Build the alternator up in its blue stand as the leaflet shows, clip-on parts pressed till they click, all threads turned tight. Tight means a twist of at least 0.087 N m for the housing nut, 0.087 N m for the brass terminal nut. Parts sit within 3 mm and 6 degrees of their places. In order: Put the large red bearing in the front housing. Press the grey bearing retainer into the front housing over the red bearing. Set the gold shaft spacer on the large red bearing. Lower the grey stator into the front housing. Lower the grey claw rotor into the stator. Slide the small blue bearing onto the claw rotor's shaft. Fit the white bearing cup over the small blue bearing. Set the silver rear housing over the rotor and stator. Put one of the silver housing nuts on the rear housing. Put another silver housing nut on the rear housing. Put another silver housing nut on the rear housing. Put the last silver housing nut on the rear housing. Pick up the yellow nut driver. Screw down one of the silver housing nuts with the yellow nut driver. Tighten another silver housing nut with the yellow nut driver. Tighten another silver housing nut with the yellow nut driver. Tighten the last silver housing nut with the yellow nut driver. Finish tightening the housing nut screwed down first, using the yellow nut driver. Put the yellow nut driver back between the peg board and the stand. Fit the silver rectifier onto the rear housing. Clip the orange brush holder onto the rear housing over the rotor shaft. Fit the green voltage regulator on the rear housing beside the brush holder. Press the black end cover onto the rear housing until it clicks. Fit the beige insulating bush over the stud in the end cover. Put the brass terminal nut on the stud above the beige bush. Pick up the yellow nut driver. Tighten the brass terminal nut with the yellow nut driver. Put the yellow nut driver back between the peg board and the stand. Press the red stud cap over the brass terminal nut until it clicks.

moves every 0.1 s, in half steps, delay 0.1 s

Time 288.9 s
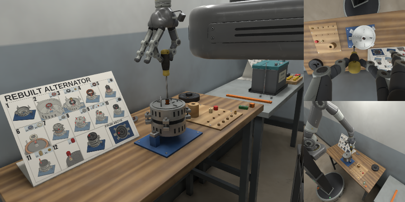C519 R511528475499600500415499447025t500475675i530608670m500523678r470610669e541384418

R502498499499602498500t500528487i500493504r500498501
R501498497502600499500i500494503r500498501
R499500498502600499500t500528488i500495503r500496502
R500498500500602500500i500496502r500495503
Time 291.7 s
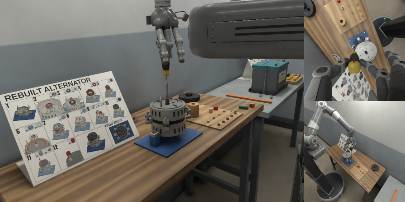C519 R511528475500600499526499403025t500475675i530595676m500523678r470595676e487403397

R500498500500520500500
R500498500500538500500
R498500501502526499500
hold
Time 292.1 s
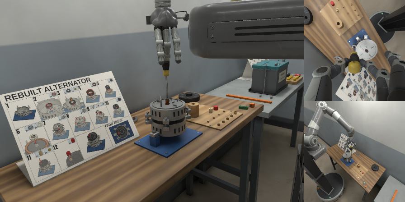C519 R511528475500600500509500400025t500475675i530595676m500523678r470595676e485405396

hold
hold
Rt500521492i500499501m500467485
R500498500501498502500t500507498i500499500m500488497
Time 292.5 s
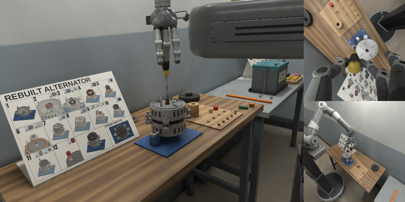C519 R511528475500600500508500400025t500475675i530595676m500523678r470595676e484406396

R502498499501496502500t500499500i500500499m500501500
R502500499500490500500t500498500i500501500m500502500
R500500500500466500500t500497500i500501500m500503500
R498500501500440500500t500496500m500503500
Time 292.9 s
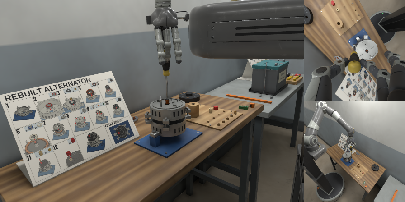C519 R512528475500600500516500401030t500472676i530596675m500526678r470595676e485405396

R502500499500418500500t500493500i500514493m500507500r500514493e547462514
R500498500500402500500t500495500i500520489m500506500r500517491
R500498500500396500500i500520488m500504500r500517490
R500500500500394500500i500514490r500515489
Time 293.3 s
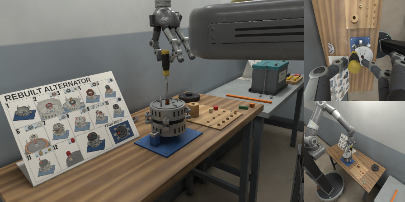C519 R511528475500600500574500433042t500467676i530611668m500532678r470609669e495397399

R500500500500394500500i500510492r500513490
R500498500500396500500i500507494r500510492
R500498500500396500500i500505496
R499500498500396500500
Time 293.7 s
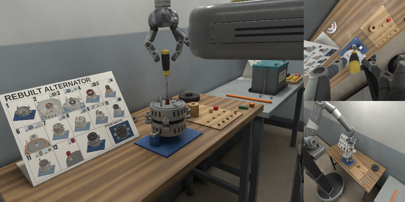C519 R511528475501600500600499509043t500466676i530623659m500532678r470623659e506391403

R500500500498396501500
R502500499498396501500r500501499
R502500499501396502500
R499498498501396502500
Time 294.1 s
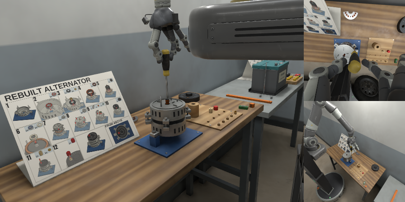C519 R511528475500600500552500585043t500466676i530625657m500532678r470624657e518386408

R500498500500396500500
R501500502500396500500
R500500500498396501500
R500500500498396501500
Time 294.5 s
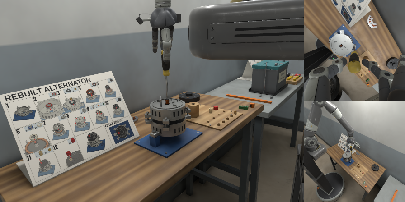C519 R511528475500600500483500598043t500466676i530625657m500532678r470625657e524384410

R500500500500396500500
R500500500500396500500
R500500500500396500500
R502500499500396500500
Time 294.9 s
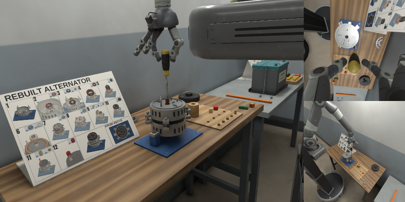C519 R511528475500600500416500554043t500466676i530625657m500532678r470625657e530384413

R502500499500396500500
R500500500500396500500
R500500500500398500500
R500500500500396500500
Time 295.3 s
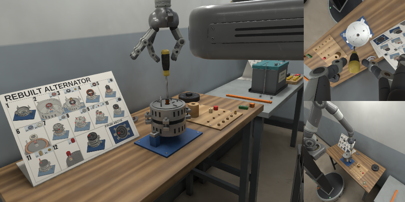C519 R511528475500600500403500475043t500466676i530625657m500532678r470625657e537383416

R500500500500396500500
R500500500500396500500
R500500500498396501500
R500500500498398501500
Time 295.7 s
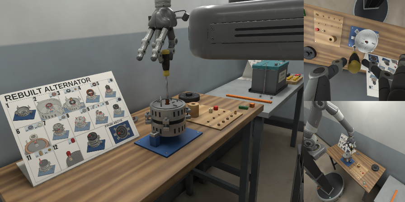C519 R511528475500600500452500412043t500466676i530625657m500532678r470625657e543384418

R500500500500412500500
R500500500500432500500
R500500500500462500500
R500500500
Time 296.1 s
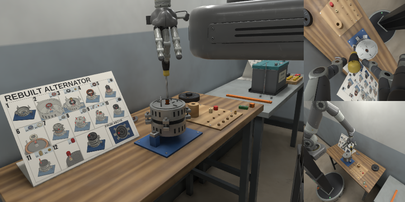C519 R511528475500600500512500401043t500466676i530625657m500532678r470625657e548385421

R499500498500500500500
hold
hold
hold
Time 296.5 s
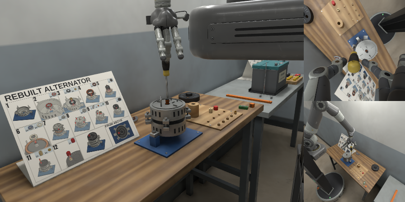C519 R511528475500600500513500401043t500466676i530625657m500532678r470625657e549385421

R501500502t500509500m500491500
R501500502500502500500t500504499m500494498
R500500500500504500500t500514496i500497502m500478493r500495504
R500500500500510500500t500505500i500500499m500495500r500501500
R500500500500526500500t500502500i500501499m500498500
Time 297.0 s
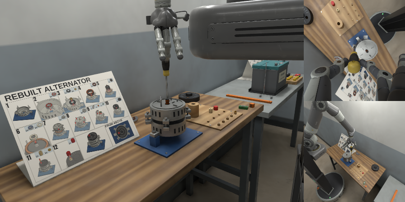C519 R511528475500600500511500401028t500472675i530623659m500523676r470623659e549385421

R500498500500546500500t500515496i500497502m500480493r500497502
R500500500500564500500t500526489i500495505m500461480r500493506
R498500501500576500500t500532485i500493506m500454474r500492506
R500500500500580500500i500492506m500455475r500492506
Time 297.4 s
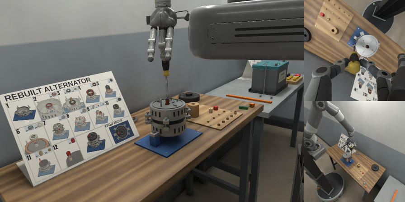C519 R511528475500600500463500407025t500474675i530620661m500523677r470618662e545384420

R500498500502578499500t500532485i500492506m500454474r500492506
R500498500502568499500i500492506r500492505
R500498500500554500500i500492505r500492505
R503498501500530500500i500492505r500492505
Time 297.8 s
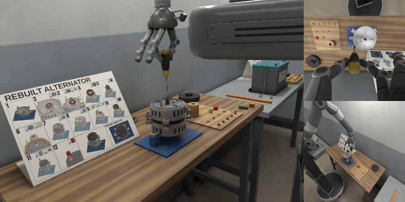C519 R511528475500600500424500435025t500475675i530611667m500523677r470610668e542384418

Ri500492505r500492505
Ri500492505r500492504
Ri500492504r500491504
Ri500496502r500493503
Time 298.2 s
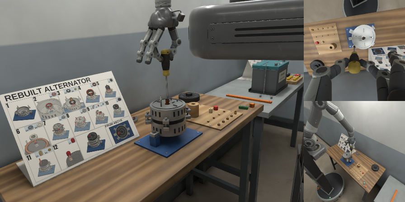C519 R511528475500600500419500442025t500475675i530602673m500523677r470600673e541384418

Ri500497501
R500500500500496500500i500497501
R499500498500490500500
R500498500499490498500
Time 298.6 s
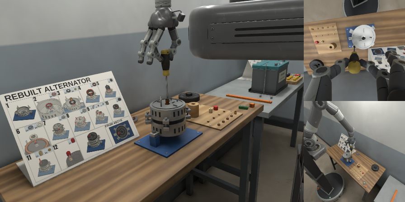C519 R511528475499600500420499440025t500475675i530596676m500523677r470595676e541384418

R500498500
R500500500502498499500
hold
hold
